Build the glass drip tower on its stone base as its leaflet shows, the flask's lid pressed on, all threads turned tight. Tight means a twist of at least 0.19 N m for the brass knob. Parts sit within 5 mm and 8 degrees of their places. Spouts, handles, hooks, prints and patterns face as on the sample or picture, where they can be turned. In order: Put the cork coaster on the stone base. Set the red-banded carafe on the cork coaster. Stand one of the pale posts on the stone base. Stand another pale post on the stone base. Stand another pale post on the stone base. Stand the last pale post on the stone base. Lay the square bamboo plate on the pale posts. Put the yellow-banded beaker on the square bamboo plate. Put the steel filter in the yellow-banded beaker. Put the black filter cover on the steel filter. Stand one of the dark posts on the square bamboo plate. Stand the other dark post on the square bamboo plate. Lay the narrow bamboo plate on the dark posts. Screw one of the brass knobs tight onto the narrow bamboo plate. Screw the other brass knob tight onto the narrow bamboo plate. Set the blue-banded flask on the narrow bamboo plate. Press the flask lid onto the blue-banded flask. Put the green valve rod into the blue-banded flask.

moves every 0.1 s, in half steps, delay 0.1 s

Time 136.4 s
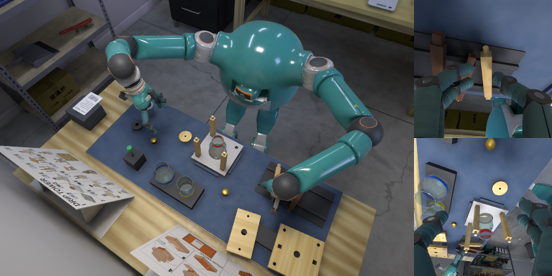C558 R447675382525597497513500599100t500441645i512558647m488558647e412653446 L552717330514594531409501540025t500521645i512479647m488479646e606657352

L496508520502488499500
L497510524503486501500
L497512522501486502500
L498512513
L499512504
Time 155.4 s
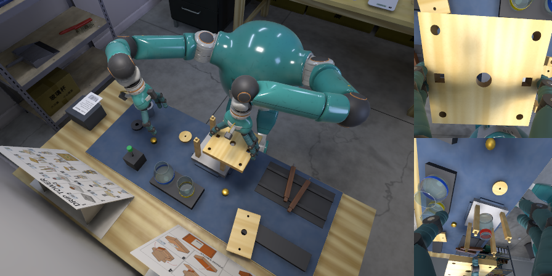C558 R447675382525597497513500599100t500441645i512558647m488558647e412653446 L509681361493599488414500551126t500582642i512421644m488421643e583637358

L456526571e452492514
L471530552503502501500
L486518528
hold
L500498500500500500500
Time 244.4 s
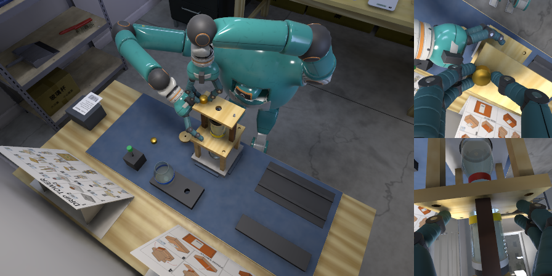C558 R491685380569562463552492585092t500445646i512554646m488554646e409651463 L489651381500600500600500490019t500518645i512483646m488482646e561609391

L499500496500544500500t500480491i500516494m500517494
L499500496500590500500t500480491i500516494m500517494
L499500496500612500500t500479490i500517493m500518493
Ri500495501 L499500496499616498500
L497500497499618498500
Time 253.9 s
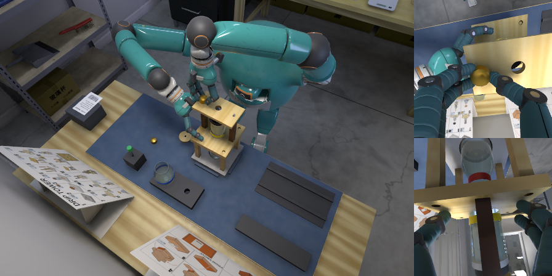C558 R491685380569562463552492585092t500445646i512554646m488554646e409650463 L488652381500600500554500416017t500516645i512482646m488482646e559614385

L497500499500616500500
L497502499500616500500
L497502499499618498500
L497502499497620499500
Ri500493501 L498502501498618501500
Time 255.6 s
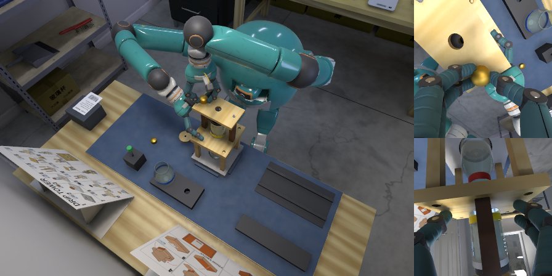C558 R491685379569562464552492585090t500445645i512550647m488554646e409651462 L487652381501600500404501471019t500517645i512482646m488482646e555622379

Ri500501500 Lt500502500i500498500m500498500
Ri500502500 Lt500503500i500497500m500497500
Ri500502500 L502494499t500505500i500495500m500495500
Ri500503500 L502492499500488500500t500508500i500492500m500492500
L502496499500450500500i500494500m500495500
Ri500503499 L502500499501414502500i500497500
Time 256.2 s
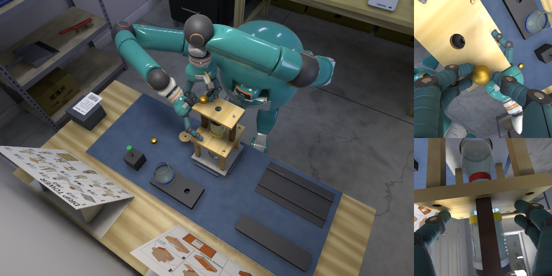C558 R491685379569562464552492585091t500445645i512552647m488554646e409651463 L488650381501600500407501462032t500524645i512476647m488475647e556621380

L501500497501400502500
L501500497503396501500
L502500499503398501500
Ri500499500 L502500499500398500500
L502500499500398500500
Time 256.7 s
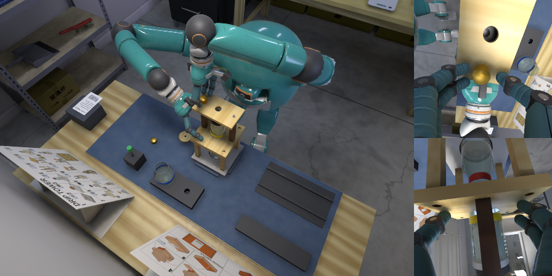C558 R491685379569562463552492585092t500445645i512555646m488554646e409651463 L488650380499600501477500403037t500527645i512474647m488474647e558618382

L501500502502398499500e507480516
L502500499502398499500
L500500500500398500500
R500502500 L503502501500398500500
L501500502503398501500
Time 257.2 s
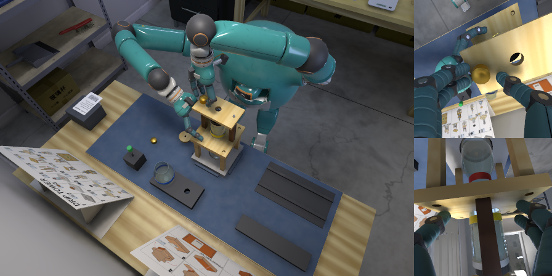C558 R491685379569562463552492585092t500445645i512554646m488554646e409650463 L488650381500600500567500426037t500527645i512474647m488474647e560613386

L501498502503398501500
L500500500500410500500
Rt500500501i500500501 L500500500500450500500
L500500500500484500500
L500500500500498500500
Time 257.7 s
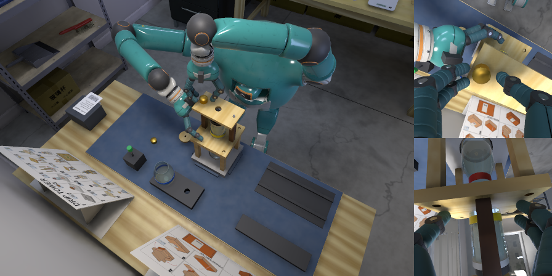C558 R491685379569562463552492585092t500445645i512554646m488554646e409650463 L488650381500600500599500488037t500527645i512474647m488474647e561610389

hold
hold
R502508499 L500502500
R502516499 L502504499t500496500i500504500m500504500
Li500505500m500505500
R501516502 Lt500496500i500505500m500505500
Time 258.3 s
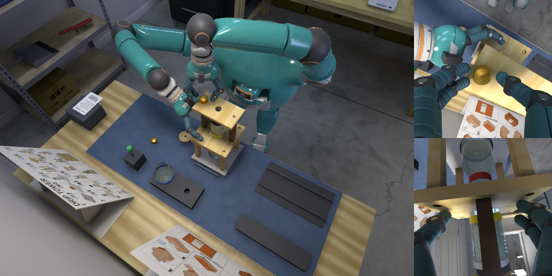C558 R490685379569562463552492585092t500445646i512555647m488554646e408651463 L489651381500600500599500488034t500526645i512475647m488475647e561610389

Lt500496500i500505500m500505500
Ri500499500 Lt500496500i500505500m500505500
Rt500499499 Lt500496500i500505500m500505500
Lt500496500i500505500m500505500
Lt500501500i500501500m500501500
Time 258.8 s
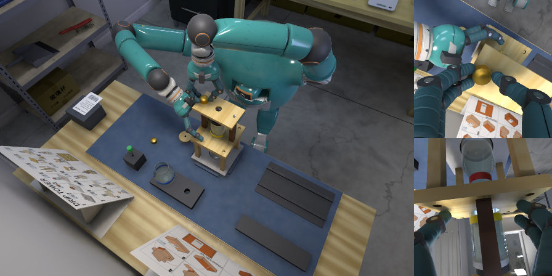C558 R491685379569562463552492585092t500445645i512555646m488554646e408651463 L489651381500600500599500488021t500520646i512482647m488482647e561610389

Lt500489496i500509497m500509497
Lt500478490i500517493m500517493
L499502498500508500500t500470484i500524489m500524489
Rt500499501 L499500498500550500500
Ri500498501 L499500496500594500500t500471485i500524489m500524489
L497500497500612500500t500472485
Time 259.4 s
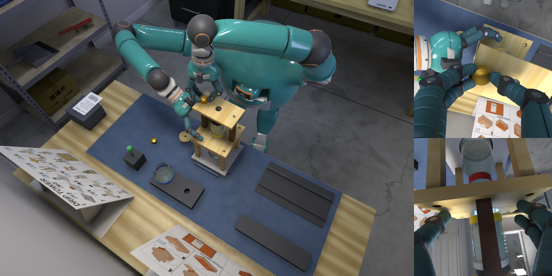C558 R491685379569562463552492585092t500445645i512554646m488554646e408651463 L489651381499600500588501453017t500517644i512484646m488483646e561612386

L497500497497616499500
L497500497497618499500e492514490
Ri500498501 L497500499499618498500
L497500499500618500500
L497500499498618501500
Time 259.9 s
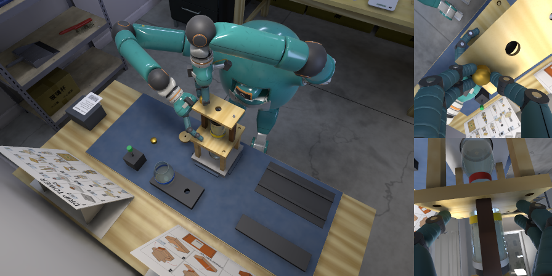C558 R490685379569562463552492585092t500445646i512554646m488554646e408651463 L488651381500600501497501400017t500517644i512484646m488483646e558617382

L497500499497618499500
Ri500498501 L498500501497618499500
L498500501500618500500
L498502501500618500500
L500500500497618499500
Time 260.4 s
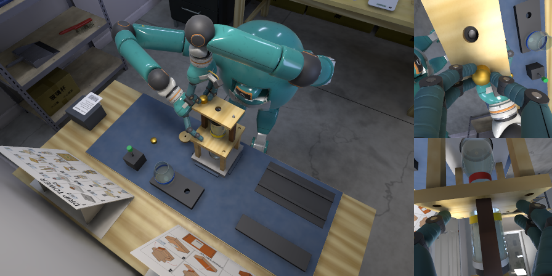C558 R490685379570562463552492585092t500445646i512554647m488554646e408651463 L488651381500600500409500459017t500517644i512484646m488483646e556622379

L500500500498618501500
Rt500500499 L500502500500618500500
L500502500500616500500
L502502499498618501500e502496499
L502502499498614501500
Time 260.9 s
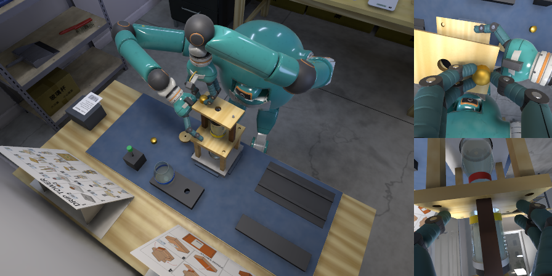C558 R491685379570561463552492585092t500445645i512554647m488554646e408651463 L487651382500600500423500564017t500517644i512484646m488484646e554625378

R499500498500500500500 L499500498500480500500e497504499
R499500498
Rt500500501i500499500
Ri500501500
hold
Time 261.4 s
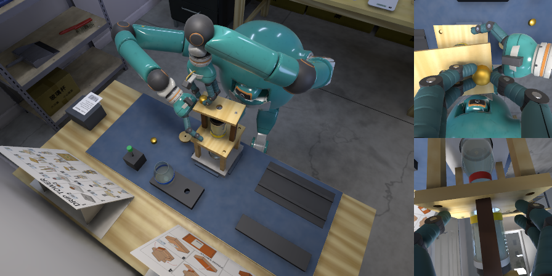C558 R490685379570561463552492585091t500445645i512553647m488554646e408651463 L487651381500600500418500557017t500517644i512484646m488484646e554625378

Ri500501499
R500504500i500501499 L500502500502502499500
R500510500i500501499 L500502500502514499500e505492503
R500516500i500501500 L500500500500528500500
Ri500501500 L502500499499536503500
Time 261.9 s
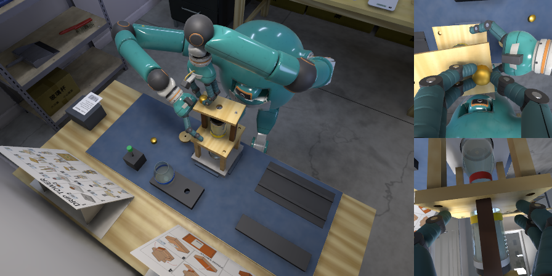C558 R490685379570561462553492585091t500445646i512554646m488554646e408651463 L487651382500600500425500566017t500517644i512484646m488484646e554624378

R501516502 L500502500501536502500
L499500498500522500500
hold
hold
Ri500501501 L499500498500518500500
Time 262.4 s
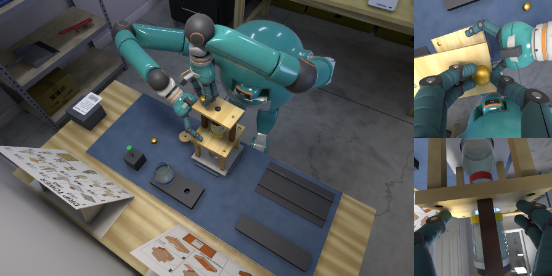C558 R490685379570560462553492584091t500445646i512554646m488554646e408651463 L488651382500600500436500577017t500517644i512484646m488484646e554625377

L499500498500532500500e503494503
Rt500499500 L499500498502522499500
R503516501
L502502499500504500500
hold
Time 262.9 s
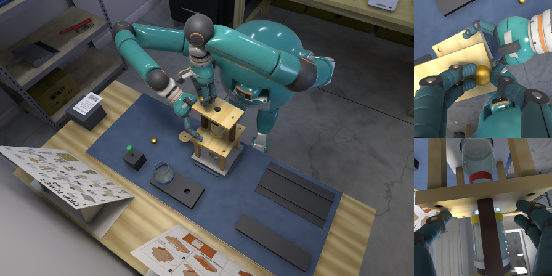C558 R490685379570560462553492584091t500446646i512554647m488554646e408651463 L488651382500600500448500586017t500517644i512484646m488484646e555624378

hold
Rt500498499 L499500498500492500500
L499500498502482499500
Rt500498500 L499500498503480501500
Rt500498500 L499500498501480502500
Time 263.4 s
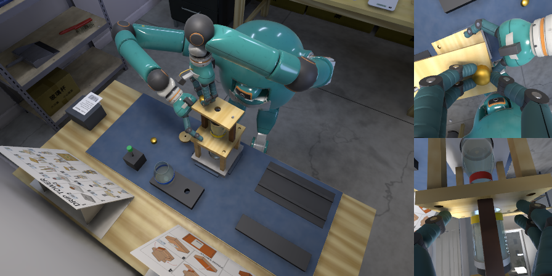C558 R490685379570560462553492585091t500445645i512554647m488554646e408651463 L487651382500600500439500579017t500517644i512484646m488484646e555624378

L499500498500488500500
Rt500498500 L499500498500496500500
hold
hold
L501508497500488500500
Rt500498501 L501514497500476500500
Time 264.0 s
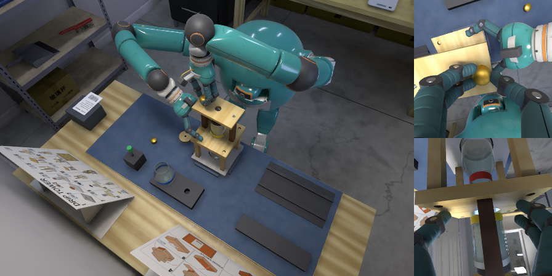C558 R490685379570561462552492585092t500445645i512554647m488554646e408651463 L488651382500600500434500575017t500517644i512484646m488484646e555624378

Ri500501500 L503512495502482499500
Rt500498501i500501500 L504512492
hold
Rt500498500
hold
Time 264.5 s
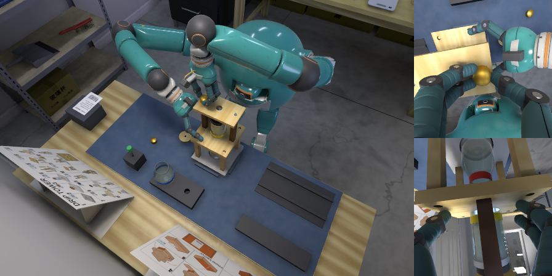C558 R490685379570560462553492585092t500445646i512553647m488554646e408651463 L488651382499600500427499569017t500518644i512485645m488484645e556624377

hold
Ri500502500 L504514492i500522490m500522490
Rt500498499
L506514492499498498500
L508514491
hold
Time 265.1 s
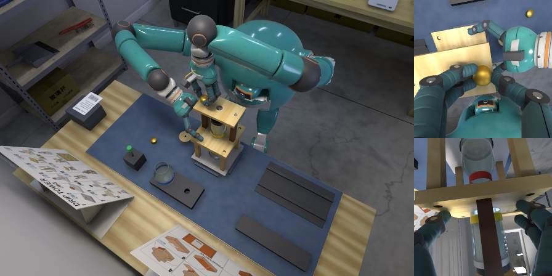C558 R491685379570560462553492585092t500445645i512553646m488554646e408651463 L488651382499600500427499569017t500519644i512485645m488485645e557624377

L505514490
Li500521491m500521492
Ri500503500
hold
L505516490
hold
L506516487
L508516487
Rt500499500
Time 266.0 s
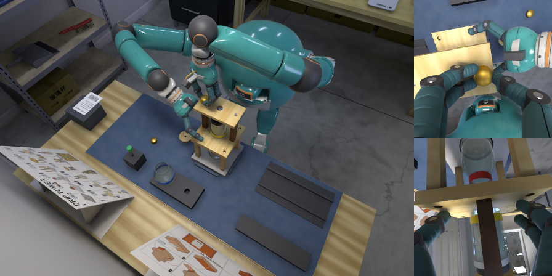C558 R491685379570560462553492585093t500444645i512554646m488554646e408651463 L489651381499600500427499569017t500519644i512486645m488486645e557624376

L507516489
Ri500502501
hold
hold
L499516492499506496500
Rt500500501 L494514494499514496500
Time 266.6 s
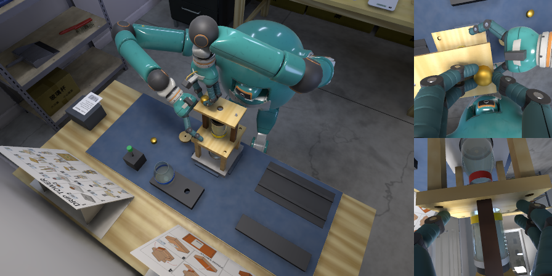C558 R491685379570560462553492585093t500444645i512554647m488554646e408651463 L489651381499600500428499569017t500520644i512486645m488486645e557624376

L494514496501510497500
Ri500502500 Lm500521490
hold
Rt500501500
R500512500t500499500m500501500 L500512494t500477490i500517493m500516493
R489484506t500499500 L500506494t500492497i500506498m500506498
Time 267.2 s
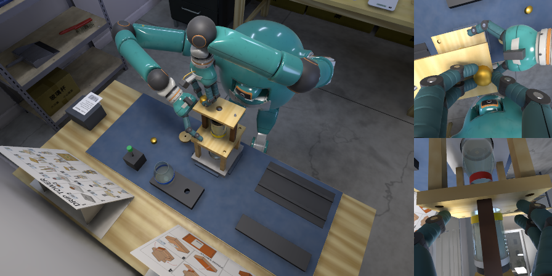C558 R490685379570561462553492584092t500445646i512555647m488554646e408651463 L488651381499600501432499573017t500519644i512486645m488485645e556624377

R477452512 L501500496t500501500i500499500m500499500
R460438519i500500499 L501500497t500502500i500498500m500498500
R448452528i500499499 L502498499t500502500i500497500m500497500
R453484524t500501499 L499488498t500503500i500496500m500496500
R466512518t500501500i500499500 L499470498t500506500i500491500m500491500
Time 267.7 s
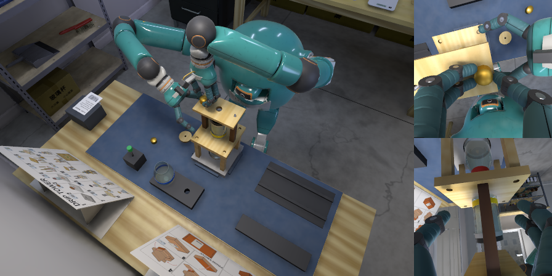C558 R481674385570561463552492585094t500444646i512555646m488554646e408650474 L488651380500600501432499573023t500523645i512483646m488483645e555624378

R482516508 L500446500t500506501i500492501m500492501e489464544
L499436503t500502501e490444566
L501474502498502501500i500497501e504464537
L500524500t500499500e516494493
L501532496i500499500
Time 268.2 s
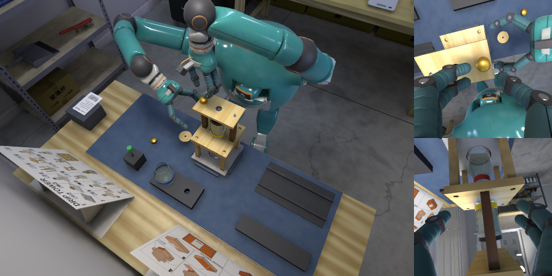C558 R477676386570561463552492585093t500445646i512554646m488554646e408651476 L488641381500600500433500574036t500527646i512475647m488475646e555616386

hold
R501500502
L499500503
hold
hold
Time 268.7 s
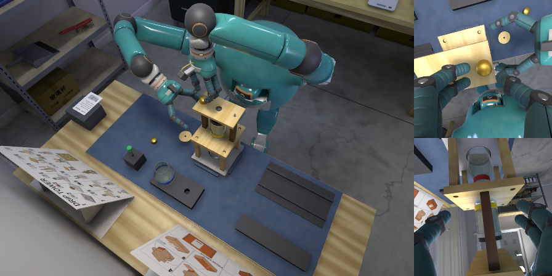C558 R477676386570561463552492585093t500445646i512554646m488554646e408651476 L488644380500600500432500574036t500527645i512474647m488475646e556616385

hold
R499502498
hold
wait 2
R501496502 L500496500
R501482502e498490501 L501484502e497494497
